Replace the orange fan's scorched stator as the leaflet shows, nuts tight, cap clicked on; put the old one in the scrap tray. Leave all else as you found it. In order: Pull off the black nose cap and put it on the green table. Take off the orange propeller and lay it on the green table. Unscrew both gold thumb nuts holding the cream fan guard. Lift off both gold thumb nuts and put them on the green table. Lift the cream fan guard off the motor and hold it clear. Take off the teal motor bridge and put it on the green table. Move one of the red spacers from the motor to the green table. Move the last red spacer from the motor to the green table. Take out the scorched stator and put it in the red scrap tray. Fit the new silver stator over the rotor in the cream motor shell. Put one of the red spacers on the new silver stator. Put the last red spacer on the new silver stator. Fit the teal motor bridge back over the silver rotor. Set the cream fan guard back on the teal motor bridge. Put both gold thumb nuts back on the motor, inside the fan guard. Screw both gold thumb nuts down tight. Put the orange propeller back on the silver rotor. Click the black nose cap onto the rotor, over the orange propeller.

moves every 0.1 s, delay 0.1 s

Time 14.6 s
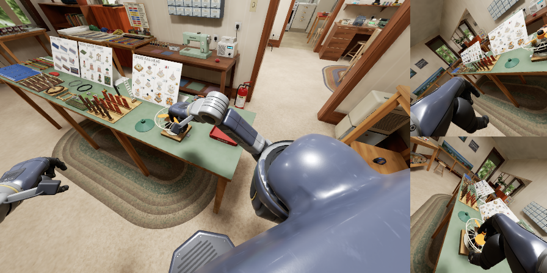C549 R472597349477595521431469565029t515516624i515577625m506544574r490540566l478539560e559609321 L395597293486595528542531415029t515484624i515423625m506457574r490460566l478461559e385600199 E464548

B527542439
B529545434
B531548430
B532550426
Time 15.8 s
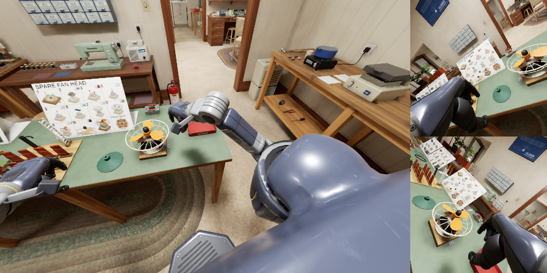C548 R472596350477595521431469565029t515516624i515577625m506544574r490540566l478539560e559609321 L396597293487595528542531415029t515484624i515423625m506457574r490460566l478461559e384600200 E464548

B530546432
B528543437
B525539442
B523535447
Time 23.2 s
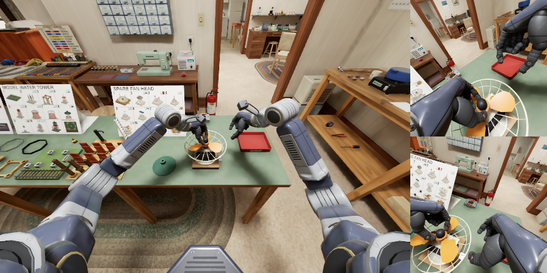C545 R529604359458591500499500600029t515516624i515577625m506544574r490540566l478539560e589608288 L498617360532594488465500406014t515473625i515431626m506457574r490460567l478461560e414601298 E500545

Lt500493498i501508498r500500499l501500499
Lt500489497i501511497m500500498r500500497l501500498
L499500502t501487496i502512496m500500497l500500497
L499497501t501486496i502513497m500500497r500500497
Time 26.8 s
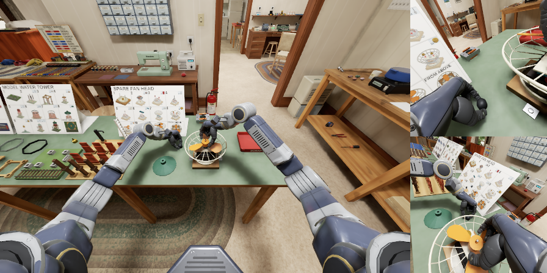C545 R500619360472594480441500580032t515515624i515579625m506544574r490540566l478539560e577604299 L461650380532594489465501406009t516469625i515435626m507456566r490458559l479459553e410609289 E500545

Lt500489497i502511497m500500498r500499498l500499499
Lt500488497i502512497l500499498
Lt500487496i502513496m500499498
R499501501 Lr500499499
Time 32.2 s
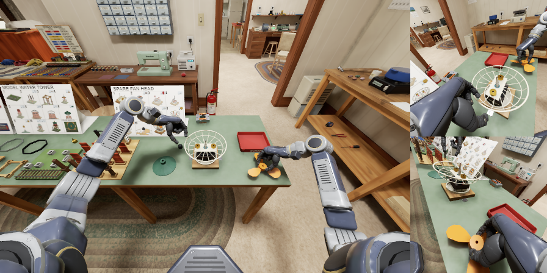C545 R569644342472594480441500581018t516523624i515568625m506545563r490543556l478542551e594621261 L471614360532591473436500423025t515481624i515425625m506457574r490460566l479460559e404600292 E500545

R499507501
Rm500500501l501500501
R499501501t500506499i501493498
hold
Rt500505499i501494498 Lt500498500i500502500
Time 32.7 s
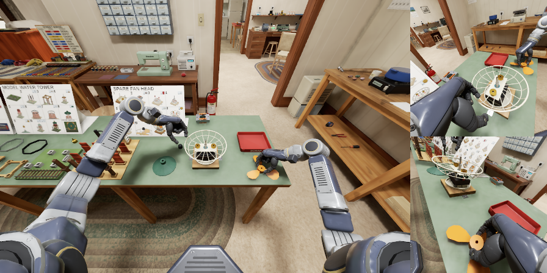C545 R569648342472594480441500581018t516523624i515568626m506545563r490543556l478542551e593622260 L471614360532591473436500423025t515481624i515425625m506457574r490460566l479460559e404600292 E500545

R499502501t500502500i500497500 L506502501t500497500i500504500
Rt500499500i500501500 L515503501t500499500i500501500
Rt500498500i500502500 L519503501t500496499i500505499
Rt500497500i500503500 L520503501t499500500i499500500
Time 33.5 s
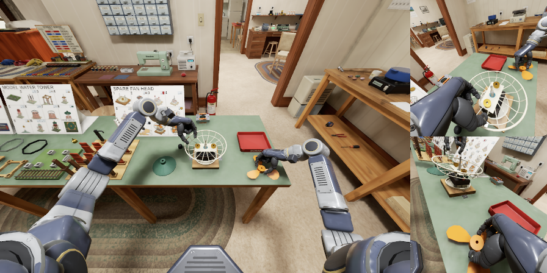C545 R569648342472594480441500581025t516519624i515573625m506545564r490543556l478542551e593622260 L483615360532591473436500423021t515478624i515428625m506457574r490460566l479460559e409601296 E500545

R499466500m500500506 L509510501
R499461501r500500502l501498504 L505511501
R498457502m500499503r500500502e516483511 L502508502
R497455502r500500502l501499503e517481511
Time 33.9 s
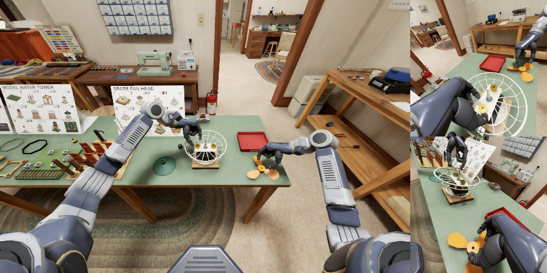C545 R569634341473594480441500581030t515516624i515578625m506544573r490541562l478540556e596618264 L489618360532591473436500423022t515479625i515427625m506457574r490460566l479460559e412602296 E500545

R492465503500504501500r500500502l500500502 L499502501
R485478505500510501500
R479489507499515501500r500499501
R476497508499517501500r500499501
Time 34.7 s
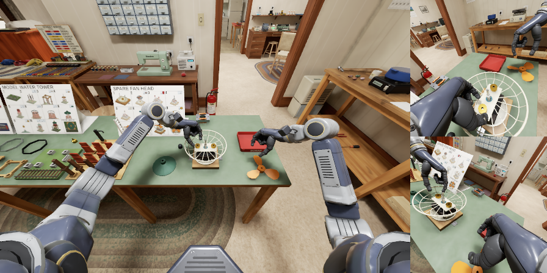C545 R556617346466593489468499595030t515516624i515578625m506543574r490540566l479539560e596616269 L489619360532591473436500423022t515479625i515427625m506457574r490460566l479460559e412602296 E500545

R474500508500518501500e492505501
R474500508500518501500
R474500508500518501500
R473500509500518501500
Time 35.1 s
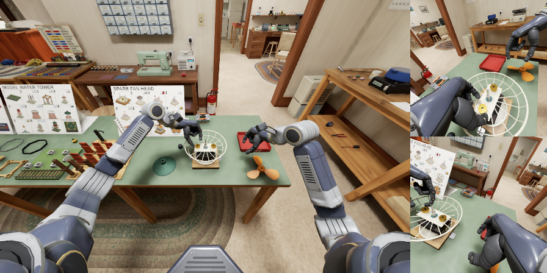C545 R543616350462592501499499600030t515516624i515578625m506543574r490540566l479539560e591619271 L489619360532591473436500423022t515479625i515427625m506457574r490460566l479460559e412602296 E500545

R473500509500517501500
R474500508500517501500
R474500508500518501500
R473500509500518501500
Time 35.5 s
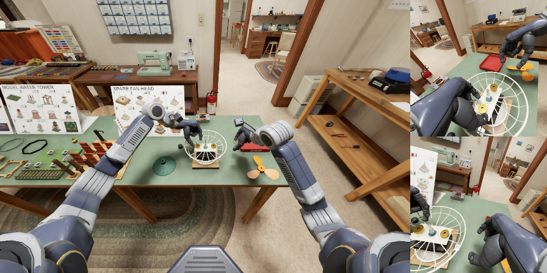C545 R532616354462592511526499597030t515516624i515578625m506543574r490540566l479539560e585619278 L489619360532591473436500423022t515479625i515427625m506457574r490460566l479460559e412602296 E500545

R473500509500518501500e484494521
R473500509500518501500e482493521
R474501508500517501500e479493519
R474503507500516501500e478494517
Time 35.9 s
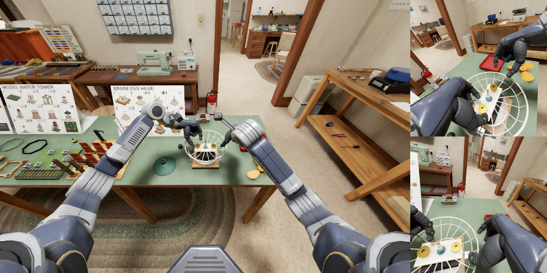C545 R521615357465591521551500586030t515516624i515578625m506543574r490540566l479539560e576616289 L489619360532591473436500423022t515479625i515427625m506457574r490460566l479460559e412602296 E500545

R475507505500510501500e482498510
R477512503e489502503
R486510502500501500500
hold
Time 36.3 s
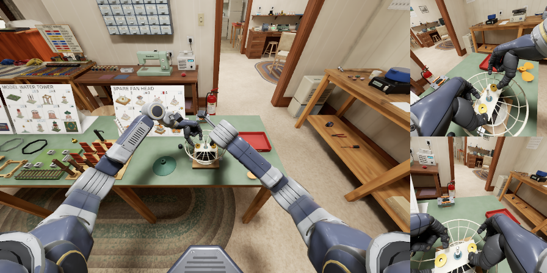C545 R511618359467591527564500577030t515516624i515578625m506543574r490540566l479539560e567614295 L489619360532591473436500423022t515479625i515427625m506457574r490460566l479460559e413602296 E500545

R498502501
hold
R499501501
hold
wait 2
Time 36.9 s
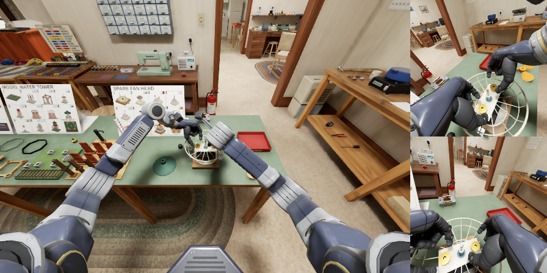C545 R509618359468591527564500577030t515516624i515578625m506543574r490540566l479539560e566614295 L489619360532591473436500423022t515479625i515427625m506457574r490460566l479460559e412602296 E500545

R499501501
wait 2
R499506501t500505500i500495500 L499507501t500498500i500502500e499499500
R499511501 L499512501
R499514501t500505500i500495500 L499513501
R499513501t500501500i500499500 L499513501
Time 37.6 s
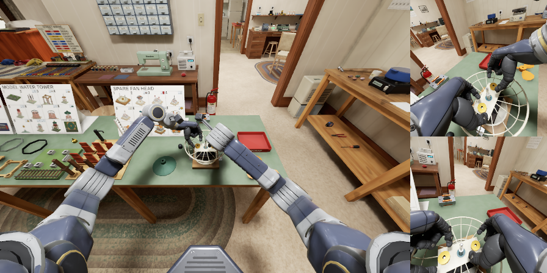C545 R510621359468591527564500577024t515519624i515574625m506543574r490540566l479539560e567615294 L489621360532591473436500423020t515478625i515428626m506457574r490460566l479460559e412603296 E500545

R499513501t500505499i500494499m500500499r500500499l500500499 L498514501
R498513501t500502500i500498500m500500501r500500501l501500500 L498513501
R498508501t500504499i500495499m500501500r500500499 L499508501
Rt500499500i500501500m500500501r500500501
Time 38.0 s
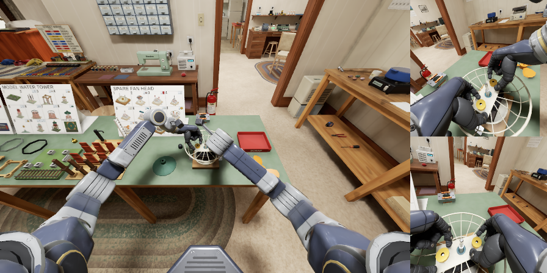C545 R509626359468591527564500577018t515523624i515569625m506543574r490540565l479539559e567618291 L489626360532591473436500423019t515477625i515429626m506457574r490460566l479460559e413605294 E500545

L499502501
hold
Rt500502501i500498501 Lt500495500i500505500
Rt500503500i500497500
Rt500504500i500495500 Lt500495500i500506500
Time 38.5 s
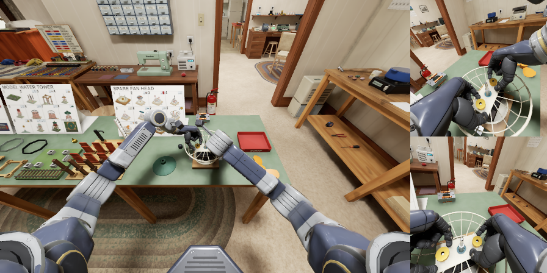C545 R509626359468591527564500577019t515523624i515570625m506543574r490540566l479539560e567618291 L489626360533591473436500423018t515476625i515429626m506457574r490460566l479460559e413606294 E500545

Rt500505500i500494500 Lt500495500i500506500
Lt500495500i500501500
Rt500504500i499500500 Lt500495500i500501499
Rt500502500i500495499 Lt500492498i501512497m500500499r500500499
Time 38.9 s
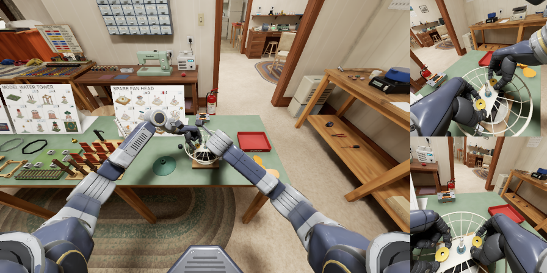C545 R509626359468591527564500577011t515528624i515566626m506543574r490540566l479539560e567618291 L489626360533591473436500423011t515470625i515432626m506457574r490460566l479460559e413606294 E500545

Rt501510497i502487496m500500498r500500498l500500498 Lt501484494i503522493m500500497r500500497l500500498
Rt501517495i503479493m500500497r500500497l500500497 Lt502477491i505528490
Rt502520493i504476491m500500497r500500497 Lm500500497r500500497l501500497
R499501500500499500500t502521493m500500497r500500497l501500497 L499502500500499500500m500500497r500500497
R500501500500492500500t501523492i504476491m500500497r500500497 L499502500500493500500m500500497r500500497l501500498
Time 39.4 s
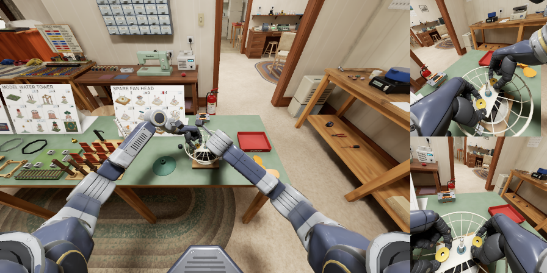C545 R509626359468591527564500577009t516530624i515564625m506543572r490540564l479539558e567618291 L489627360532591473436500423008t516469624i518435626m506457571r490460563l479460557e412605294 E500545

R500501501500486500500t501522492m500500497r500500497l500500498 L499502499500487500500m500500497r500500497l500500498
R500501501500483500500m500500497r500500497l500500498e518502489 L500502499500484499500
R500501502500483500500m500500497l500500498 L499502500500483499500t504479492m500500497r500499497l500500498
R500501502500483500500m500500497r500501497l500501498 L499502500500483500500
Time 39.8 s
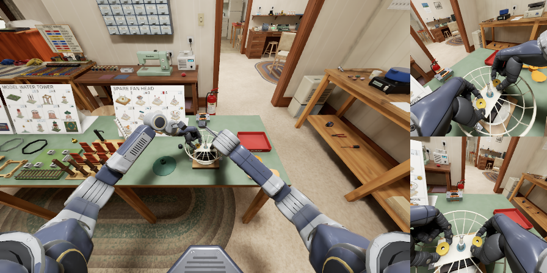C545 R510626359464591522553500585008t516530624i515563625m507543569r490540560l479539555e571618288 L489627360535591477447499415006t514467624i520435626m506457568r491460560l479460554e411608291 E500545

R500501502500482500500 L499502500500482500500t508480493m500500497l500499498e499507493
R500501502500482500500t500522492m500500497l500501498 L499502500500482499500
R500501502500483500500 L499502500501483499500t509480493i499526490m500499498r499499499
R500501503500483500500m500501498r499501499l500501499 L499502500501483500500
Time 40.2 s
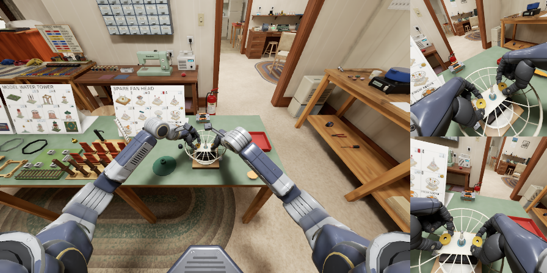C545 R510626359459591511526500597008t517530624i515563625m507543565r490541557l479540552e577618286 L489626359541591488474499403006t513467623i520435626m506457564r491459557l479459552e411611287 E500545

R500501503500482500500e514495496 L499502500500483500500t509479492m500499499r499499499l500499499
R501501503500482500500 L499502500500483500500t506480493i504522492r500499499
R501502503500484500500m500501500r500502499 L499502499500484500500t504477491i504523491r500498499
R501501502500491500500 L500502500499490500500e504501503
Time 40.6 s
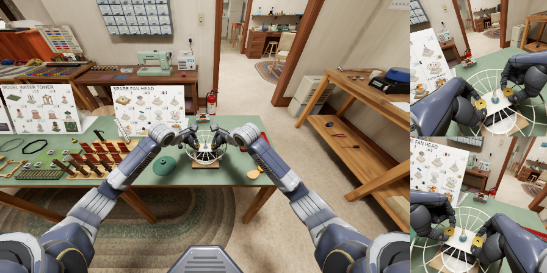C545 R509627359457590501503500600008t516530624i515563625m507544563r490541556l478541551e581616285 L489627360542591499497500400008t518469624i515436625m506456563r490458556l478459551e413615285 E500545

R501501502500497500500
L499502501
hold
Rt499517495i503482494 Lt503482494i503517494
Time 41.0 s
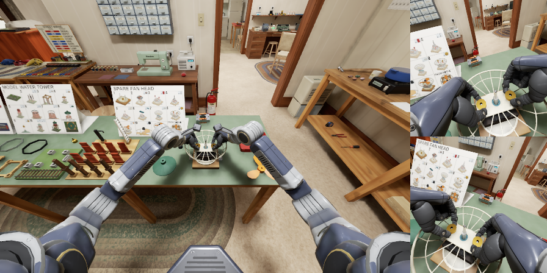C545 R510626360457590496491500600009t516530624i515563625m507545563r490543556l478541551e582616286 L489627359542591504509500400009t517469624i515436625m506455562r490457556l478458551e414615286 E500545

Rt500506498i501494498 Lt501494499i501506499
Rt500499500i500501500 Lt500501500i500499500
Rt500498500i500502500 Lt500502500i500498500
Rt500497500i500503500 Lt501503500i500497500
Rt500497500i500503500 Lt501504500i500496500
Rt500497500i500503500 Lt500503500
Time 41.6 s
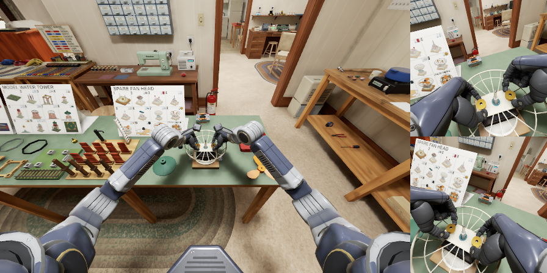C545 R510627360457590496491500600014t516526624i515566625m507545563r490543556l478541551e582616286 L489627359542591503509500400013t518473624i515434625m506455562r490457556l478458551e414615286 E500545

Rt500499500m500499503r500499502l500499501
R499501500t499499500m500498507r500497503l501497503 L500502500i499497500
R504501493500505499500m500498507r500499505l501498505 L505501494500505500500
R509501486500509499500m500500506r500499503 L509501488500509500500
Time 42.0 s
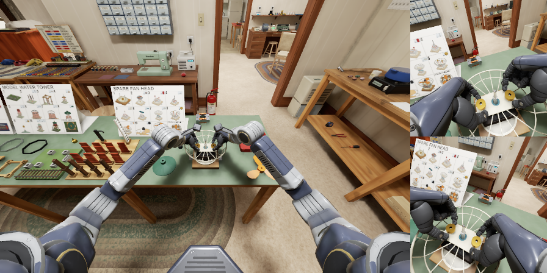C545 R510626359458591497492500600017t516525624i515569626m507543568r490541558l478539553e582616285 L489627359542591503508500400017t518475624i515430625m506455562r490457556l478458551e414615286 E500545

R501501486499506500500m499501504r500500502l500500502 L501501487
R488501489m500500502r500500502l500500502 L490502488500502499500i501505500
R479502492i501492499m500500501r500500502 L481502492i501510499
R475502497i502488499m500500501r500500502e496498506 L477502499i500517499
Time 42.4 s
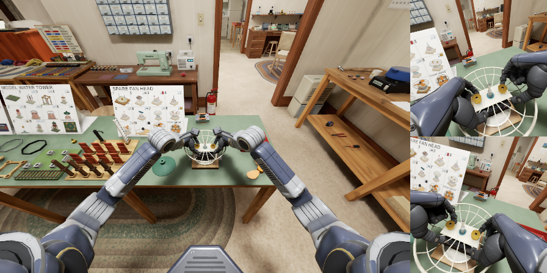C545 R510626354458591501501500600022t516524624i513579626m506543573r490541562l478539557e581619281 L488626354543590501500501400024t518475624i515416626m506455562r490457556l478458551e412617281 E500545

R482502513i503483498r500500502l501500502e498492512 L487502515i500521498
R497501530i502483497r500500502e501488514 L500502531i501517497
R510501531i500497499l500500501e505491508 L510502530
R516503520i499504501r500499501e508497499 L515502520i500498501
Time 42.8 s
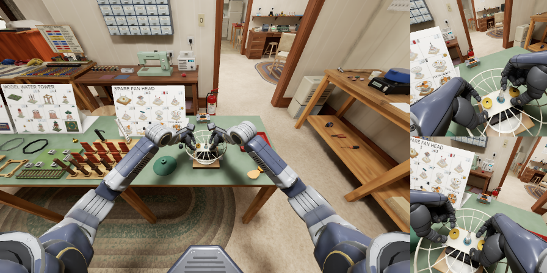C545 R507626363458591500499500600015t516524624i516564624m506543573r490541564l479539559e580615288 L487627362543590500500500400014t517475624i515437624m506455562r490457556l478458551e412615285 E500545

R519502509m500500501r500499501 L518502509500500500500i499494501
R521501503t494507499 L520503501t508490499i500495501
R514502488t491512498 L512504486t510485499e503505497
R501502473t493514498i500501500 L499503472t507485498e494511484
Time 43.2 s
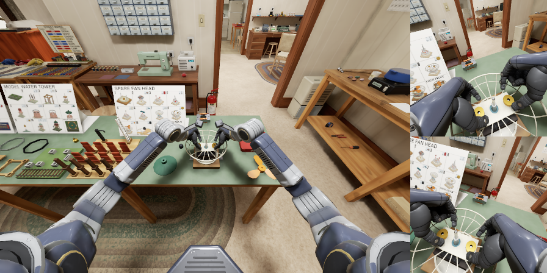C545 R514626364458591500500500600023t517518625i515568625m506543574r490540565l478539559e583614288 L494626364542591499500499400021t517480625i515432625m506455562r490457556l478458551e416612291 E500545

R487501472t498505499 L488501473t500497499i500499500m500501504r500501502l500501501
R480500482t501499500 L482500481t497502500i500507499
R476501491t502497501 L479501490t497504501i500517499l500500501
R475502498i502491500 L478502500t498503501i500518498r500501502l501500502
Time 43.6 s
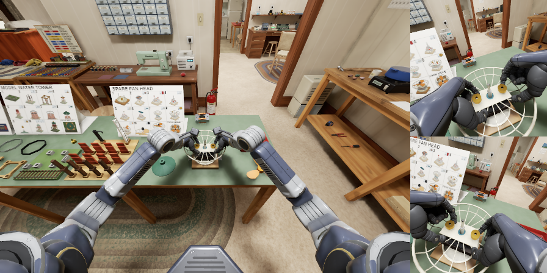C545 R510626354458591501501499600020t514526624i513580626m506543574r490540566l478539559e581618281 L488626354543590501500501400022t518473624i515416626m506456566r490458557l478459552e411616282 E500545

R483502514i503485499 L487501515i500523497
R498501530i502485498e501488513 L500502530i501518497r500500501
R510501530i500497499l501500501e506490507 L511502530i501503500
R516502520i499502500e509497498 L516502520i500495501m500500502r500500501l500501501
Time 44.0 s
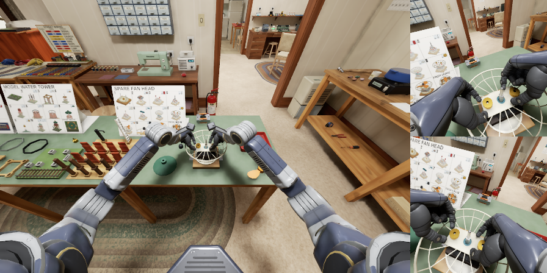C545 R507626363458591499499500600016t515524625i516566625m506543574r490540566l478539559e580615289 L486627362543590500500500400013t517476624i516438624m506456566r490458559l479459554e412615285 E500545

R519502510e511502492 L518502509i500493501
R521501503t494508499e512504487 L520503501t507491500i499495501
R515501488t492513498e510510481 L512504486t510486499
R502502473t493515498e505515477 L499503472t508486498
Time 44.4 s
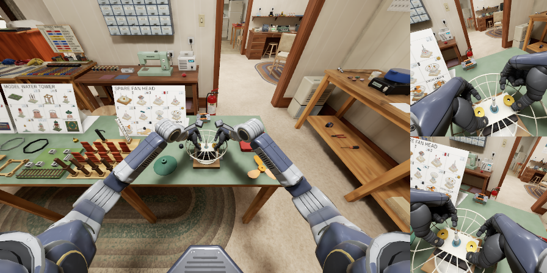C545 R514626364458591500499500600024t516517625i515568625m506544574r490540566l479539560e583614288 L494626364542591499500500400022t515481625i515431625m506456568r490459560l478460555e416612291 E500545

R488501472t499506499e500513483 L488501472t501496499m500500502r500500502l500500502
R481500482t501499500e497506493 L482500481t498501500
R476501491i501498500e495502501 L479501490t497503501i501514498
R474502498t501497501i502491500e494499506 L478502500i500518498
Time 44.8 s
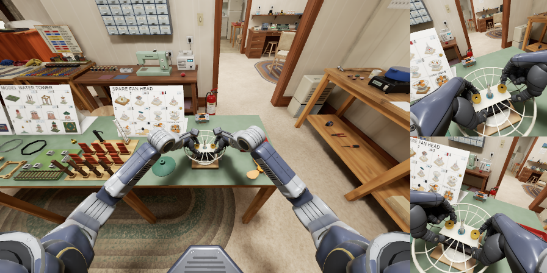C545 R511626355458591501501500600018t514527624i513577626m506544574r490540566l479539560e581618281 L490626354543590501500501400021t518473624i515417627m506457570r490459562l478460556e412617282 E500545

R482502514i503485499e496494512 L487502515i501522497r500501500
R498501530i502485498e500490514 L500501531i502518497
R511501530i500497500e505492507 L511502530i500504499
R516502520i499502501e508497498 L516502519i499495501
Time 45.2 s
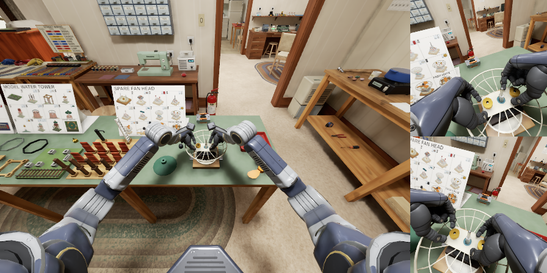C545 R506626361458591500499500600016t514524625i516567625m506543574r490540566l479539560e580615289 L486626361543590500500500400014t516475624i516437624m506457570r490459562l478460556e412614285 E500545

R519502510e510501492 L518502508i499493502
R521501503t495509498i500502500 L520503501t507492499
R515501488501501500500t492513498 L513504486t511488499
R502502473t493515497 L500503472t509486499e494512483
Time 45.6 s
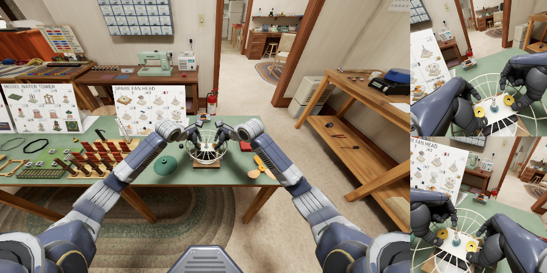C545 R513626365458591499499500600027t519514626i515569626m506543574r490540566l479539560e583614288 L493626365542591499500499400026t511485625i515432626m506456570r490459562l478460556e417612292 E500545

R488501472t498505499 L488501473t502495500m500500501r500500502l501500501
R480500482t501499500 L481501482t498501501m500500502
R476501491t502497501 L478501491i501510498
R475502497i502491499 L477501500i500516497
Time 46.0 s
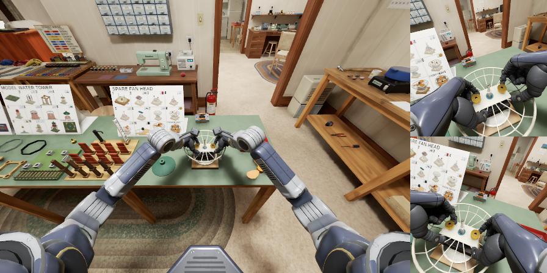C545 R510626354458591501501499600020t514526624i513579626m506544574r490540566l479539560e581619281 L489626354543590501500501400022t517474624i516416627m506457571r490460564l479460557e411616282 E500545

R483502514i503485499e498492512 L487501515t499501500i500521497
R498501530i502485498e502486515 L500501530i501516497
R511501530i500497499 L511502530i500503500
R516502520i499502500 L516502520i500496502m500500501r500500501l500501501
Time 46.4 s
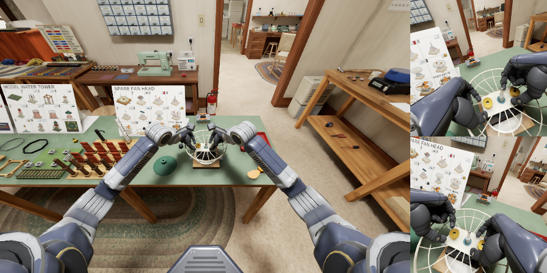C545 R507626361458591500499500600015t515525624i516567625m506543574r490540566l479539560e580615289 L486626361543590500500500400014t516475625i516436624m506457572r490459564l479460557e412614285 E500545

R519501510 L518502509i499494502
R521501503t494508499 L520504501t507492500
R515501488t492513498 L513504485t511488499e502506496
R503502473t493515498 L501503472t510485499e494512484
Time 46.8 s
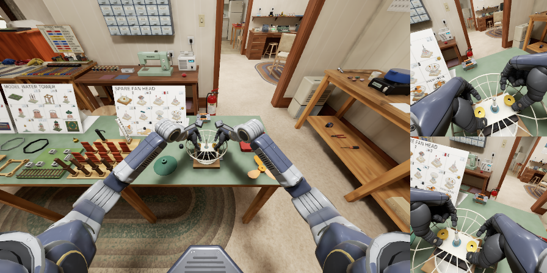C545 R514626364458591500500500600024t517517625i515568625m506544574r490540566l479539560e583615287 L494626364542591499500499400023t513482625i515431626m506457573r490460565l479461558e416612291 E500545

R488501473t499506499i500501500 L488501473t502495499m500500501e492512481
R480500483t501499500 L481501482t499500500e492508484
R476501491t502497501 L477502493t497503501i500505499
R474501497i502492500 L474502501i499513498
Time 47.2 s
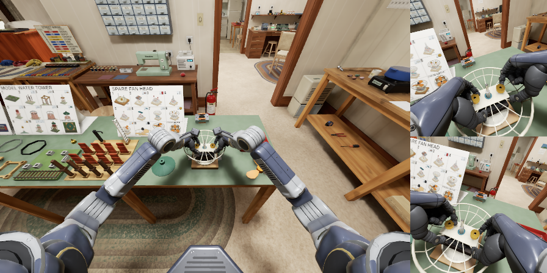C545 R510626354458591501501499600019t514527624i513578626m506544574r490540566l479539560e581618281 L489626353543590500500501400022t517474624i517417627m506457574r490460565l479461558e411616282 E500545

R481501513t501498500i503486499 L484501516i499520497
R497501530i502485499e502487515 L499501530i501517497r500500501
R511502530i500496500 L511502530i500504499
R516502520i499501500 L515502520i500497501l500500501
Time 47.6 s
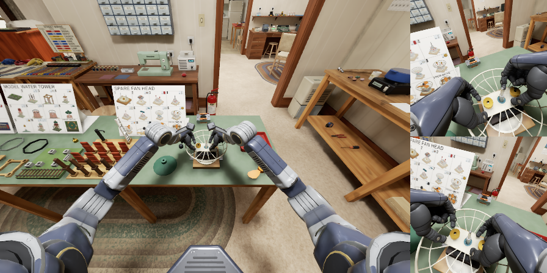C545 R507626363458591500499500600016t515524624i516566625m506543574r490540566l479539560e580615289 L486626363543590500500500400015t515476625i516436624m507457574r490460565l479461558e412614285 E500545

R511501510i499503500 L510501509t501498499i499495501
Rt494507499 Lt507492499
Rt492510499 Lt510490499i500498501
Rt491512498 Lt511489499
